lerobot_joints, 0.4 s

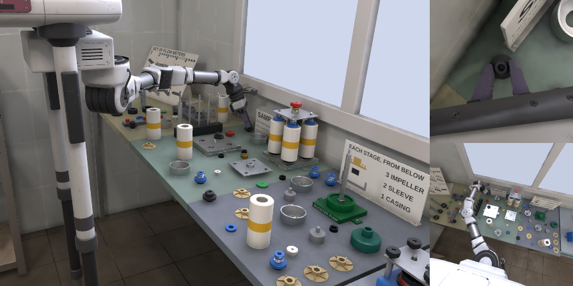R joints -49 89 100 44 64 65 -129, 928 258 36, 33 -27 -90, -64 -77 -1, 25. Torso joints 664. Base. Camera -38 -1109 588, 47 80 -36, 87 -49 4
{"j1.pos": -49.1, "j2.pos": 88.9, "j3.pos": 99.7, "j4.pos": 43.9, "j5.pos": 64.3, "j6.pos": 65.2, "j7.pos": -128.8, "grip.pos": 23, "t1.pos": 664.3, "forward.pos": 0.0, "left.pos": 0.0, "turn_left.pos": 0.0}

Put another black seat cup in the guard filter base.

{"j1.pos": -52.9, "j2.pos": 92.7, "j3.pos": 98.8, "j4.pos": 48.9, "j5.pos": 63.4, "j6.pos": 67.5, "j7.pos": -130.7, "grip.pos": 20, "t1.pos": 664.3, "forward.pos": -0.1, "left.pos": 0.2, "turn_left.pos": 0.0}
